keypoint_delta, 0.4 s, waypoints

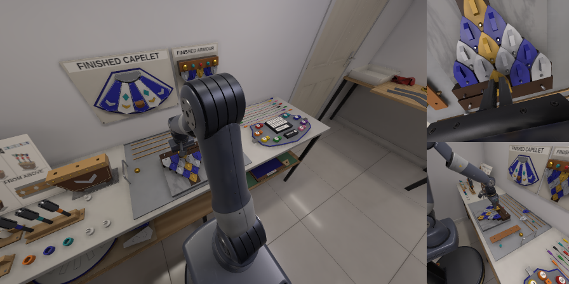R -156 578 477, -8 99 15, -88 -1 -47, 8. Base. Camera 675, 0 72 70, 100 0 0

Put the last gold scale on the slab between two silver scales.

R498506501498500497506501501 B500500500
